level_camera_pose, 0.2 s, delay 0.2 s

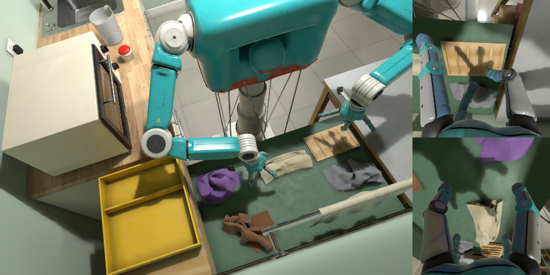R 81 956 342, 23 97 -4, 49 -8 87, 126, tips 0 -71 124, 72 0 123, 0 73 123, -73 0 123. L 422 893 496, 1 100 0, 42 0 91, 24, tips 0 19 123, 93 0 112, 0 -19 123, -96 0 109. Base. Camera 1773, -12 88 46, 99 14 0
R520739335523597496549492587126t500500500i500500500m500500500r500500500 L605723374501600500542500591024t500500500i500500500m500500500r500500500 B500500500

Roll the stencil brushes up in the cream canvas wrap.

R534737338514597480551510585126t500499499m500501500 L605723374501600500542500591025t500501500i503500497
